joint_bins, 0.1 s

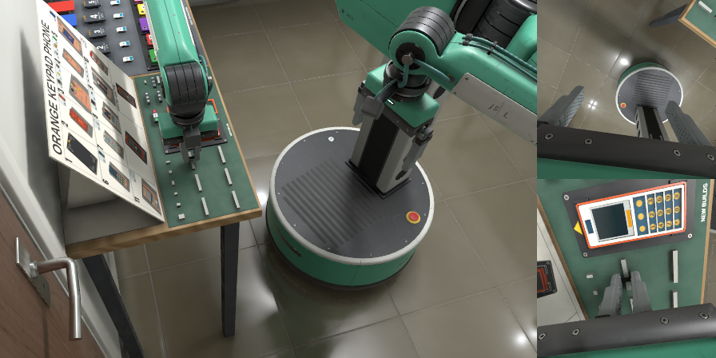R joints 84 22 -96 91 -96 82 0, 595 -43 28, -1 0 -100, -94 34 0, 13. L joints 106 65 -84 133 109 -100 70, 398 269 252, 0 0 -100, 0 -100 0, 110. Torso joints 580. Base. Camera 928 568 893, -40 -43 -81, -79 61 7

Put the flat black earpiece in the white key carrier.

128 128 128 128 128 128 128 26 128 128 128 128 128 128 128 255 128 128 128 128
